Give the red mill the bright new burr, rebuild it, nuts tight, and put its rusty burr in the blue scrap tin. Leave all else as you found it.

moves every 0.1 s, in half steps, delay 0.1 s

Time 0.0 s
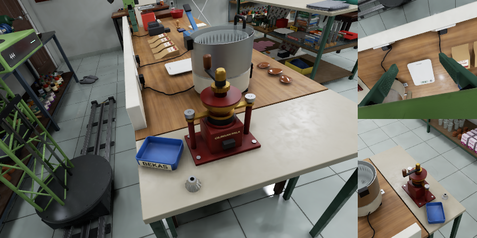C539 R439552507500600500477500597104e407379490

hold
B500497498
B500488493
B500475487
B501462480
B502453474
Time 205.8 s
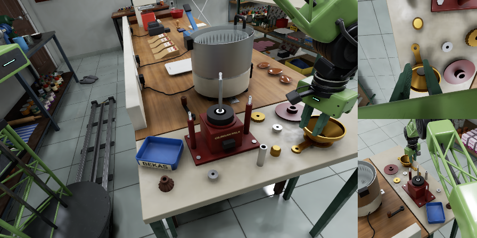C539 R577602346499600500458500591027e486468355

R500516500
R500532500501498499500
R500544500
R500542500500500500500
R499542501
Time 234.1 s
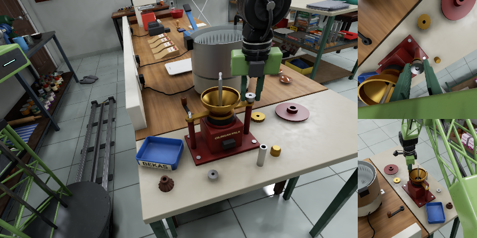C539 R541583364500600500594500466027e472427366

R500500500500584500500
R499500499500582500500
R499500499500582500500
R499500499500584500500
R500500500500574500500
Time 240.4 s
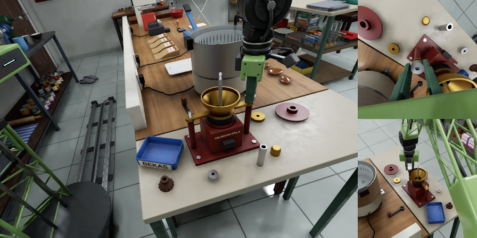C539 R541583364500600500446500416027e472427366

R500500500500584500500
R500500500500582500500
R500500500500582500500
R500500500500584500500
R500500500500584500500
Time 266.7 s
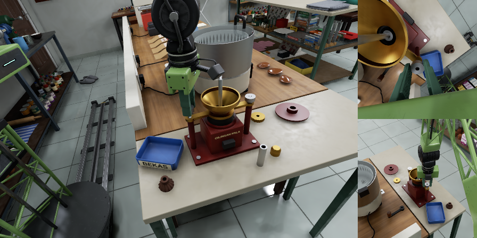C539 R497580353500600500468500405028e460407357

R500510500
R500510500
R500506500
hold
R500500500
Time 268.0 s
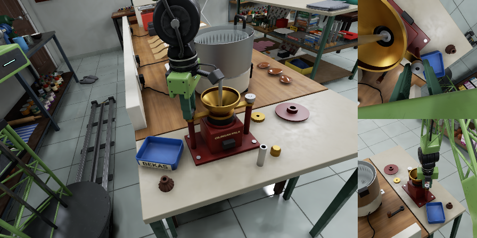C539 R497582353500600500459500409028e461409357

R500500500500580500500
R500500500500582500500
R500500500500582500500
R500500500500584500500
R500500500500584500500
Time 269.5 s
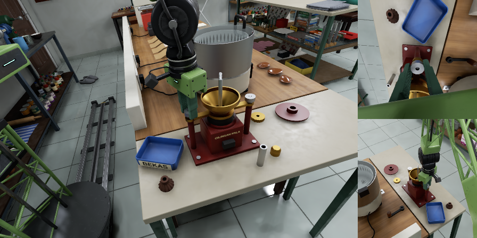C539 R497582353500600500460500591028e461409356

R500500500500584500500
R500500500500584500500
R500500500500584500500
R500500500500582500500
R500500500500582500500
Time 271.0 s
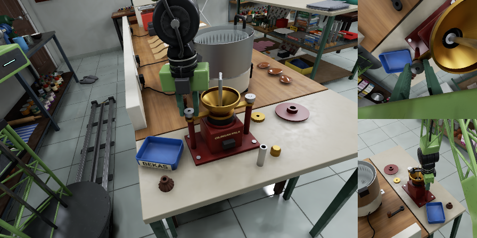C539 R497582353500600500594500467028e461409357

R500500500500584500500
R500500500500582500500
R500500500500582500500
R500500500500584500500
R500500500500584500500
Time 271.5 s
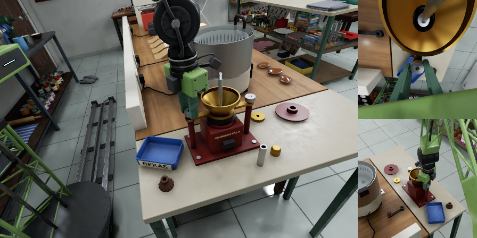C539 R497582353500600500545500411028e461409357

R500500500500572500500
R500500500500542500500
hold
hold
R500500500500500500510
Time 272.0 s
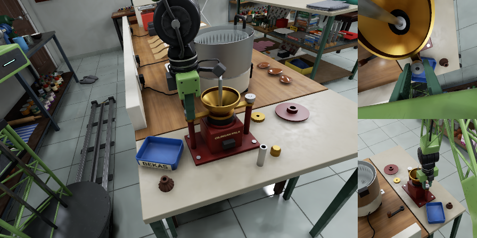C539 R497582353500600500512500401028e461409357

R500500500500500500508
hold
hold
hold
R500500500500476500500
R500500500500442500500
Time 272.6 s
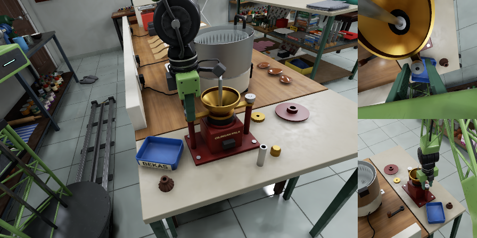C539 R497582353500600500514500401036e461409357

R500500500500422500500
R500500500500418500500
R500500500500416500500
R500500500500416500500
R500500500500416500500
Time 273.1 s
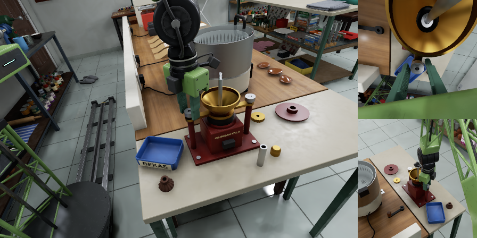C539 R497582353500600499576500435036e461409357

R500500500500418500500
R500500500501418501500
R500500500501416501500
R500500500500416500500
R500500500500416500500
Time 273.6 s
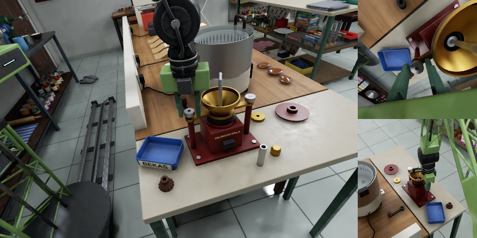C539 R497582353500600500600500507036e461409357

R500500500500416500500
R500500500500418500500
R500500500500418500500
R500500500500416500500
R500500500500416500500
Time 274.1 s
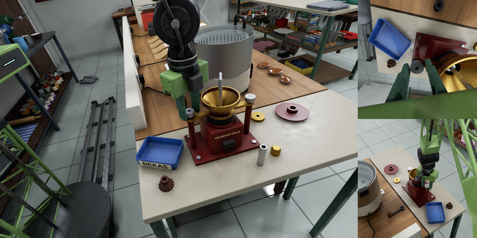C539 R497582353500600500567500574036e461409357

R500500500500416500500
R500500500500416500500
R500500500500418500500
R500500500500418500500
R500500500500416500500
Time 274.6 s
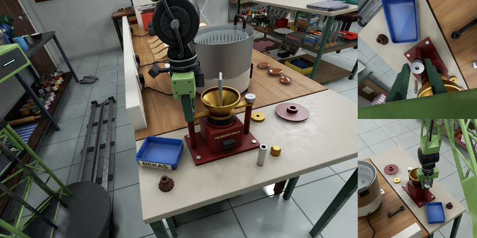C539 R498582353500600500496500600036e461409357

R499500499500416500500
R500500500500418500500
R500500500500418500500
R500500500500416500500
R500500500500416500500
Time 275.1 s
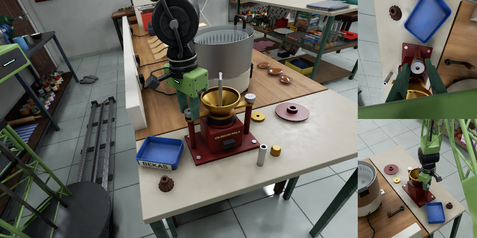C539 R497582353500600500427500569036e461409356

R500500500500416500500
R499500501500416500500
R500500500500416500500
R500500500500418500500
R500500500500418500500
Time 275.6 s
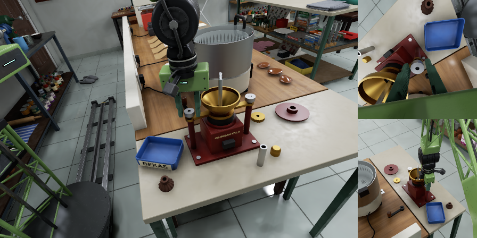C539 R497582353500600500400500498036e461409356

R500500500500416500500
R500500500500416500500
R500500500500416500500
R500500500500416500500
R500500500500418500500
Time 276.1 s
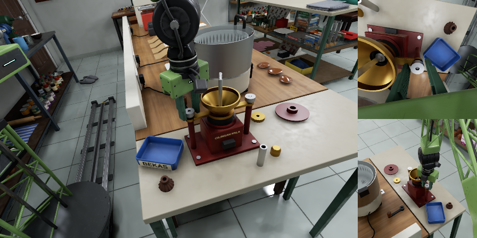C539 R497582353500600500430500429036e461409356

R500500500500422500484
R500500500500448500500
hold
R500500500500496500500
hold
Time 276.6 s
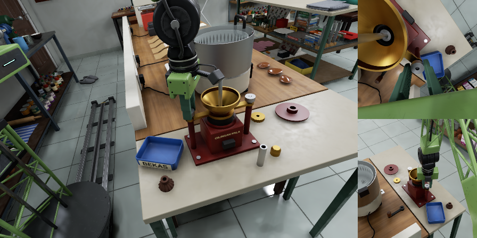C539 R497582353499600500469500405028e461409357

hold
hold
hold
R500500500500536500500
R500500500500570500500
R500500500500584500500
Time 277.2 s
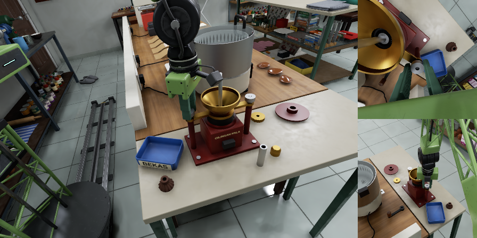C539 R497582353499600500447500415028e461410356

R500500500499584499500
R500500500499584499500
R500500500500584500500
R500500500500584500500
R500500500500584500500
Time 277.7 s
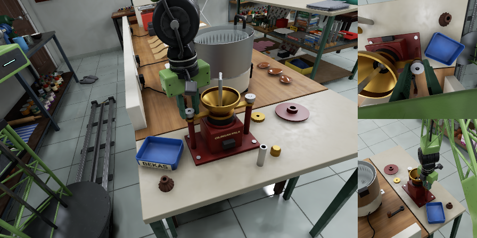C539 R497583353500600500403500477028e461409357

R500500500500584500500
R500500500500584500500
R500500500500584500500
R500500500500584500500
R500500500500584500500
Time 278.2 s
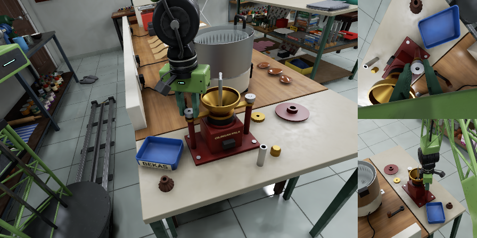C539 R497583353500600500415500552028e461409356

R500500500500582500500
R500500500500582500500
R500500500500582500500
R500500500500580500500
R500500500500580500500
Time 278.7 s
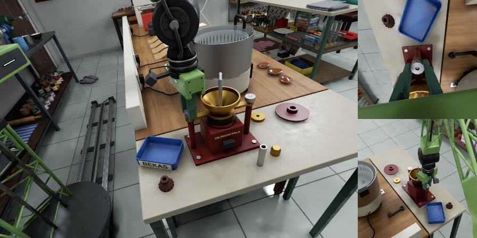C539 R497583353500600500474500597028e461410356

R500500500500580500500
R500500500500582500500
R500500500500582500500
R500500500500580500500
R500500500500580500500
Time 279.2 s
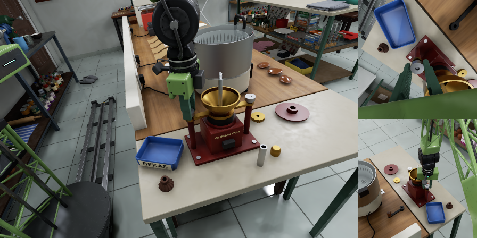C539 R497583353500600500547500588028e461410356

R500500500500582500500
R500500500500584500500
R500500500500584500500
R500500500500584500500
R500500500500584500500
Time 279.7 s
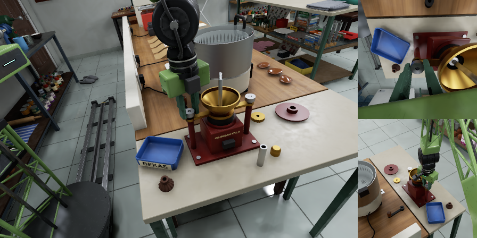C539 R497583353500600500595500531028e461410357

R500500500500584500500
R500500500500584500500
R500500500500586500500
R500500500500586500500
R500500500500584500500
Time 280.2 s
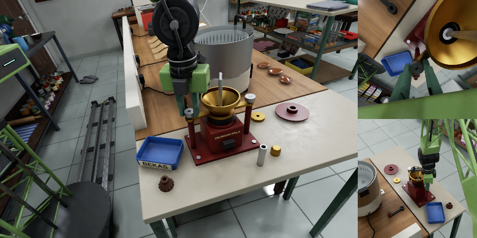C539 R497583353500600500589500455028e461410357

R500500500500584500500
R500500500500584500500
R500500500500584500500
R500500500500584500500
R500500500500576500500
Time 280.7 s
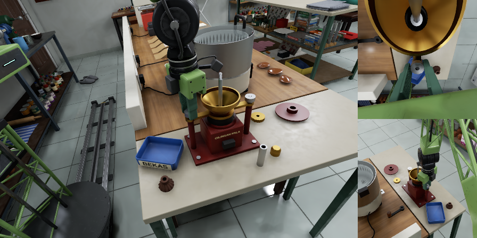C539 R497583353500600500532500405028e461410357

R500500500500546500500
hold
hold
R500500500500500500510
R500500500500500500508
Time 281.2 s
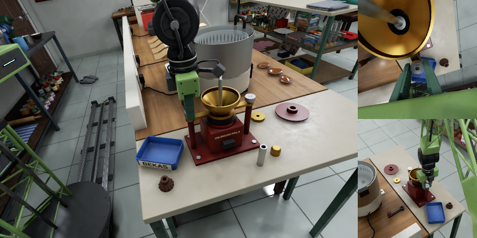C539 R497583353500600500512500401028e461410357

hold
hold
hold
R500500500500478500500
R500500500500446500500
R500500500500424500500
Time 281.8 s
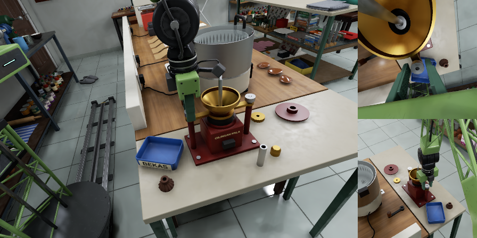C539 R497583353500600500523500403036e461410357

R500500500500418500500
R500500500500416500500
R500500500500416500500
R500500500500416500500
R500500500500418500500
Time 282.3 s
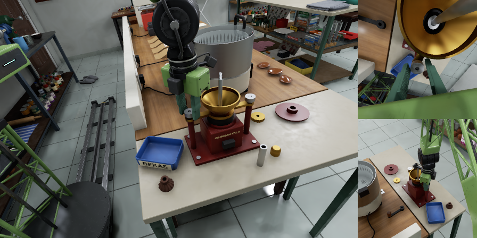C539 R497583353500600500584500446036e461410357

R500500500500418500500
R500500500500416500500
R500500500500416500500
R500500500500416500500
R500500500500416500500
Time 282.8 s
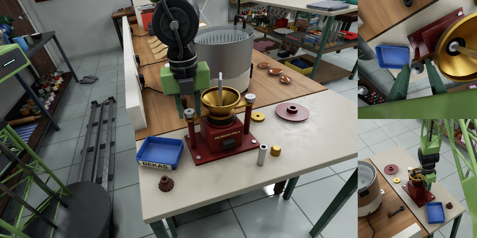C539 R497583353500600500598500520036e461410357

R500500500500418500500
R500500500500418500500
R500500500500416500500
R500500500500416500500
R500500500500416500500
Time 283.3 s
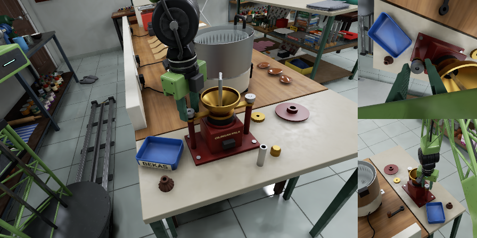C539 R497583353500600500556500583036e461410356

R500500500500416500500
R500500500500418500500
R500500500500418500500
R500500500500416500500
R500500500500416500500
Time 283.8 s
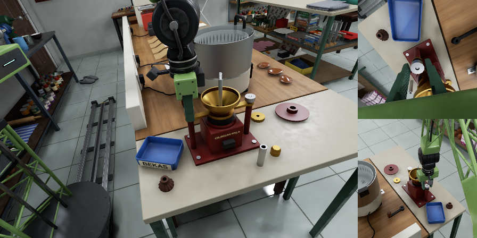C539 R497583353500600500483500598036e461410356

R500500500499416499500
R500500500499416499500
R500500500500418500500
R500500500500418500500
R500500500500416500500
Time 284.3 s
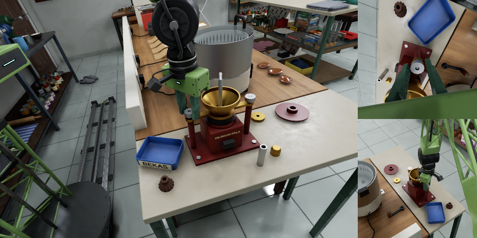C539 R497583353500600500419500558036e461410356

R500500500500416500500
R500500500500416500500
R500500500500416500500
R500500500500418500500
R500500500500418500500
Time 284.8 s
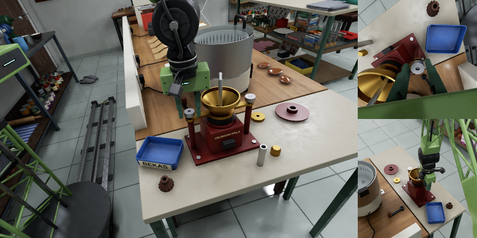C539 R497583353500600500401500484036e461410356

R500500500500416500500
R500500500500416500500
R500500500500416500500
R500500500500418500500
R500500500499420499485
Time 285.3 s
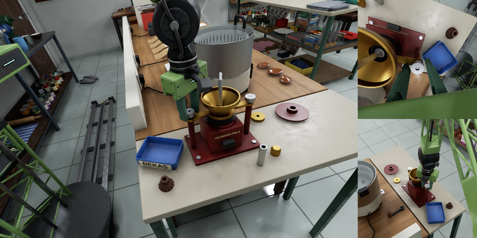C539 R497583353500600500440500420036e461410356

R500500500500444500500
R500500500500476500500
hold
hold
R500500500500502500492
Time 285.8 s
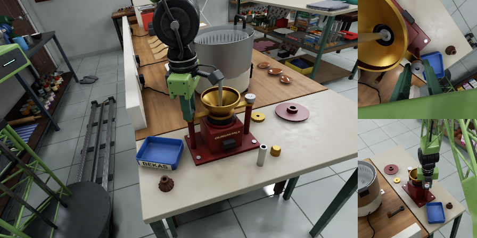C539 R497583353500600500469500405028e461410357

hold
hold
R500500500500534500500
R500500500500568500500
R500500500500582500500
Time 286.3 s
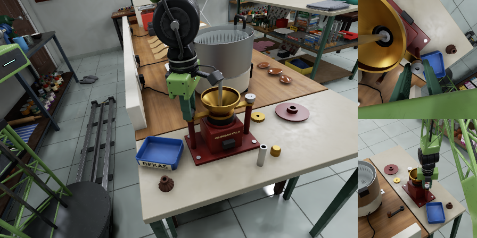C539 R497583353500600500453500411028e461410357

R500500500500584500500
R500500500500584500500
R500500500500584500500
R500500500500584500500
R500500500500584500500
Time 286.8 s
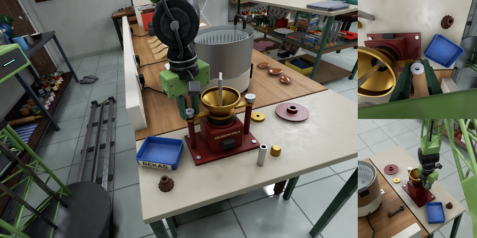C539 R497583353500600500405500469028e461410356

R500500500500582500500
R500500500500582500500
R500500500500584500500
R500500500500584500500
R500500500500584500500
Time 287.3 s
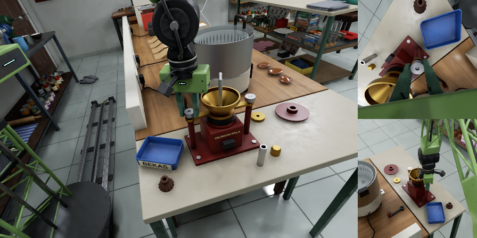C539 R497583353500600500410500544028e461410356

R500500500500584500500
R500500500500582500500
R500500500500582500500
R500500500500584500500
R500500500500584500500
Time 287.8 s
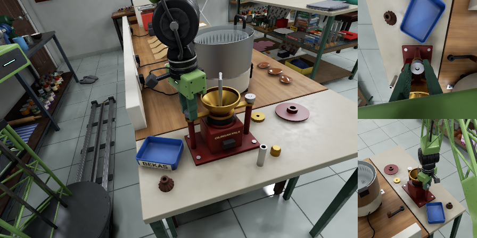C539 R497583353500600500467500594028e461410356

R500500500500584500500
R500500500500584500500
R500500500500584500500
R500500500500582500500
R500500500500582500500
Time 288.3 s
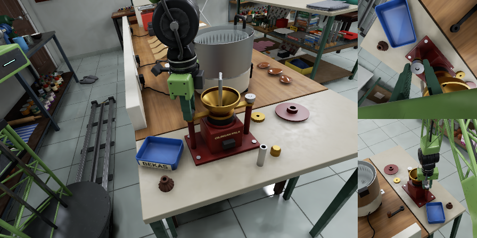C539 R497583353500600500542500591028e461410357

R500500500500584500500
R500500500500584500500
R500500500500584500500
R500500500500584500500
R500500500500584500500
